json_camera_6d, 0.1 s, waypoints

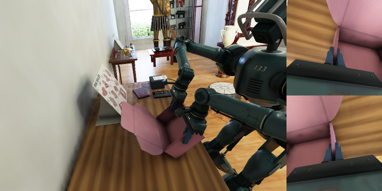R 154 73 892, -27 86 43, -9 -46 88, 8. L 173 183 679, -25 87 43, -9 -46 88, 8. Base. Camera 1379, -8 -88 -47
{"right": {"position": [0.154, 0.073, 0.892], "rotation": [-0.959, -0.198, -0.204, -0.092, -0.464, 0.881], "gripper": 0.008}, "left": {"position": [0.173, 0.183, 0.679], "rotation": [-0.963, -0.186, -0.194, -0.089, -0.460, 0.884], "gripper": 0.008}, "base": [0.000, 0.000, 0.000]}

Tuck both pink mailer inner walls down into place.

{"right": {"position": [0.155, 0.073, 0.892], "rotation": [-0.958, -0.196, -0.208, -0.094, -0.471, 0.877], "gripper": 0.000}, "left": {"position": [0.172, 0.183, 0.680], "rotation": [-0.960, -0.187, -0.208, -0.105, -0.450, 0.887], "gripper": 0.000}, "base": [0.000, 0.000, 0.000]}
